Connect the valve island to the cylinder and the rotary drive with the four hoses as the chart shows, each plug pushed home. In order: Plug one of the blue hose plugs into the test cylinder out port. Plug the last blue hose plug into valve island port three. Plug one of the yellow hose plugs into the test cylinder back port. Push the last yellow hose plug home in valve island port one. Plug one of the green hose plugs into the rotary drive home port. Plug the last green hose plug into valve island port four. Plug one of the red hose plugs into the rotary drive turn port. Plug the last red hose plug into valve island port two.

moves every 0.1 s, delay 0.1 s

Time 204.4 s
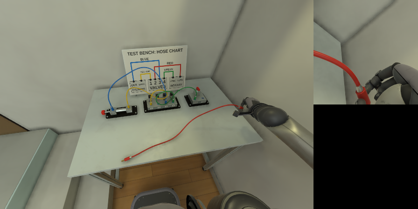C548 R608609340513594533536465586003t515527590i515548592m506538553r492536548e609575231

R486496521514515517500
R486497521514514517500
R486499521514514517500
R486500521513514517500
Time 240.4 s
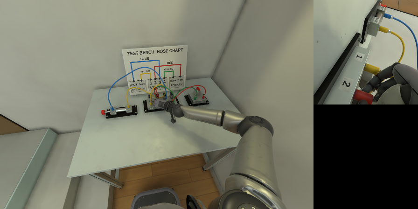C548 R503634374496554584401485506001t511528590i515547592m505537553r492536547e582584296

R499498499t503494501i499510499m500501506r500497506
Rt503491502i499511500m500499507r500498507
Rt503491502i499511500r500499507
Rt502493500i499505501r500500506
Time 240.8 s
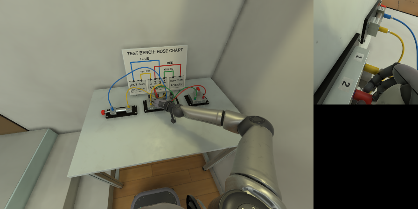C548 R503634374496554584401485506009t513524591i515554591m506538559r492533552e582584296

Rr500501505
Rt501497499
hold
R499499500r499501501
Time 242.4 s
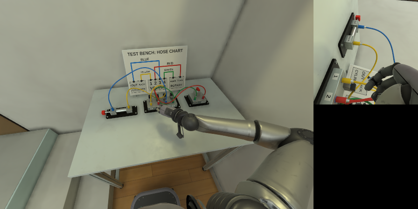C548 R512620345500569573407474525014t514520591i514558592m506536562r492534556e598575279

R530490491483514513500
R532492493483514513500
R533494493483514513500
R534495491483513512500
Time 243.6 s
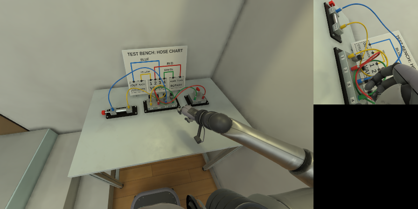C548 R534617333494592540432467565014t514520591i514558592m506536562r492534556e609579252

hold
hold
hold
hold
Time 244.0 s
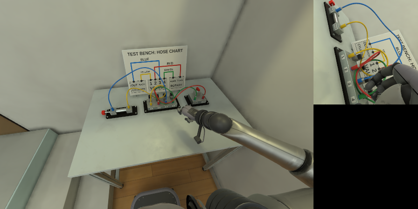C548 R535617333494592539432468566014t514520591i514558592m506536562r492534556e609579251

hold
hold
hold
hold
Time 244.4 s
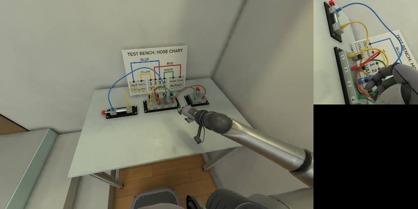C548 R534617333494592539432468566014t514520591i514558592m506536562r492534556e609579251

done
